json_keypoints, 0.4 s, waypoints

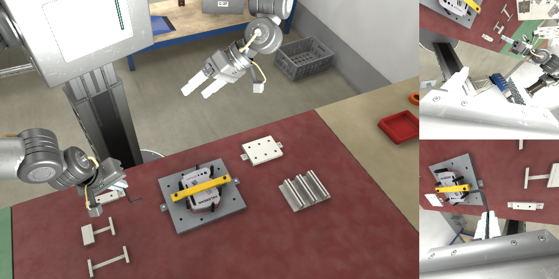R 447 -155 166, -6 43 -90, -23 -88 -41, 4. L 454 104 368, -33 -66 -67, 15 -74 65, 88. Camera 914 -244 911, -47 40 -79, 63 78 2
{"right": {"points": [454.2, -207.1, 274.5, 449.9, -144.7, 171.4, 444.3, -166.0, 161.6]}, "left": {"points": [494.0, 183.0, 448.8, 461.9, 63.7, 403.1, 445.8, 144.4, 332.6]}}

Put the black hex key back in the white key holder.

{"right": {"points": [439.7, -206.5, 251.6, 460.0, -166.3, 140.0, 447.2, -180.9, 134.2]}, "left": {"points": [494.2, 183.2, 448.7, 462.1, 63.9, 403.1, 445.9, 144.5, 332.5]}}
